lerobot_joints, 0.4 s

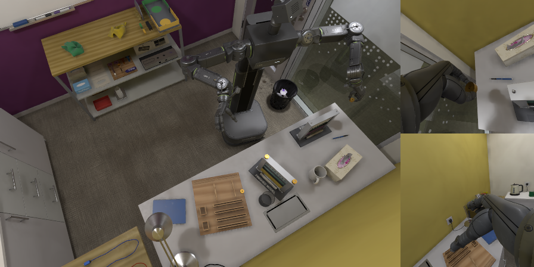R joints 90 85 -72 119 37 -60 118, 562 -402 1296, 80 28 -53, 47 -84 27, 81, tips 13 -10 103, 18 89 104, 3 90 105, -11 90 102, -24 88 86. L joints 43 91 -49 119 52 -73 77, 447 458 1058, 0 0 -100, -75 -66 0, 11, tips 13 -23 105, 13 -56 105, 6 -38 53, -9 -36 47, -18 -35 43. Torso joints 803. Base. Camera 1046 -633 2291, -43 8 -90, 22 98 -2
{"right_j1.pos": 90.1, "right_j2.pos": 85.0, "right_j3.pos": -72.0, "right_j4.pos": 119.0, "right_j5.pos": 37.3, "right_j6.pos": -60.1, "right_j7.pos": 118.1, "right_grip.pos": 100, "right_thumb_x.pos": 12.6, "right_thumb_y.pos": -10.4, "right_thumb_z.pos": 103.3, "right_index_x.pos": 17.7, "right_index_y.pos": 89.0, "right_index_z.pos": 104.3, "right_middle_x.pos": 3.3, "right_middle_y.pos": 89.6, "right_middle_z.pos": 105.3, "right_ring_x.pos": -10.5, "right_ring_y.pos": 89.9, "right_ring_z.pos": 102.2, "right_little_x.pos": -23.6, "right_little_y.pos": 87.9, "right_little_z.pos": 85.7, "left_j1.pos": 43.1, "left_j2.pos": 91.1, "left_j3.pos": -49.0, "left_j4.pos": 119.4, "left_j5.pos": 51.5, "left_j6.pos": -73.4, "left_j7.pos": 77.0, "left_grip.pos": 13, "left_thumb_x.pos": 12.8, "left_thumb_y.pos": -23.4, "left_thumb_z.pos": 104.6, "left_index_x.pos": 12.7, "left_index_y.pos": -55.6, "left_index_z.pos": 105.4, "left_middle_x.pos": 5.6, "left_middle_y.pos": -37.6, "left_middle_z.pos": 52.8, "left_ring_x.pos": -8.9, "left_ring_y.pos": -35.7, "left_ring_z.pos": 47.0, "left_little_x.pos": -18.4, "left_little_y.pos": -35.0, "left_little_z.pos": 42.9, "t1.pos": 802.6, "forward.pos": 0.0, "left.pos": 0.0, "turn_left.pos": 0.0}

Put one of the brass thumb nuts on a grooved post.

{"right_j1.pos": 90.0, "right_j2.pos": 85.0, "right_j3.pos": -72.0, "right_j4.pos": 119.0, "right_j5.pos": 37.3, "right_j6.pos": -60.1, "right_j7.pos": 118.1, "right_grip.pos": 100, "right_thumb_x.pos": 12.5, "right_thumb_y.pos": -10.3, "right_thumb_z.pos": 103.3, "right_index_x.pos": 17.8, "right_index_y.pos": 89.0, "right_index_z.pos": 104.3, "right_middle_x.pos": 3.3, "right_middle_y.pos": 89.6, "right_middle_z.pos": 105.3, "right_ring_x.pos": -10.6, "right_ring_y.pos": 89.9, "right_ring_z.pos": 102.2, "right_little_x.pos": -23.6, "right_little_y.pos": 87.8, "right_little_z.pos": 85.8, "left_j1.pos": 43.7, "left_j2.pos": 84.5, "left_j3.pos": -48.1, "left_j4.pos": 121.6, "left_j5.pos": 49.2, "left_j6.pos": -75.1, "left_j7.pos": 72.6, "left_grip.pos": 0, "left_thumb_x.pos": 13.7, "left_thumb_y.pos": -35.8, "left_thumb_z.pos": 101.5, "left_index_x.pos": 14.2, "left_index_y.pos": -43.4, "left_index_z.pos": 101.5, "left_middle_x.pos": 5.6, "left_middle_y.pos": -37.6, "left_middle_z.pos": 52.7, "left_ring_x.pos": -9.0, "left_ring_y.pos": -35.9, "left_ring_z.pos": 46.8, "left_little_x.pos": -18.0, "left_little_y.pos": -35.0, "left_little_z.pos": 42.8, "t1.pos": 802.6, "forward.pos": 0.0, "left.pos": 0.0, "turn_left.pos": 0.0}
